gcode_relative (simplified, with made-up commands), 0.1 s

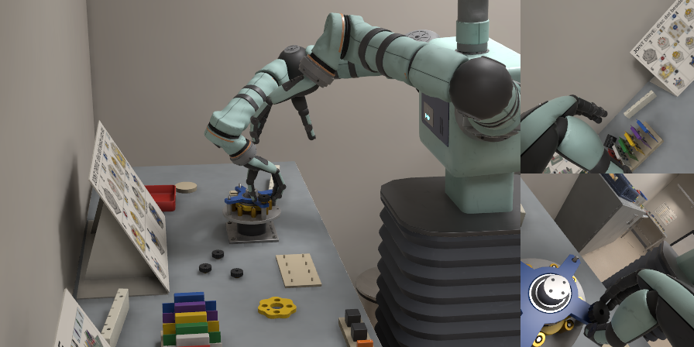R 420 -195 118, 0 0 -100, -99 -15 0, 31, tips 15 17 104, 17 62 106, 4 61 105. L 437 240 404, 0 0 -100, -100 0 0, 81, tips 13 10 103, 18 -89 104, 3 -90 105. Base. Camera 643 1691 859, -11 -93 -34, -99 11 0

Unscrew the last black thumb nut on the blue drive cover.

T1 G91 G1 X-0.6 Y0.5 Z0.3 A0.1 B0.1 C-11.5 S33.2
T1 M100 (thumb) -1.1 0.4 0.0
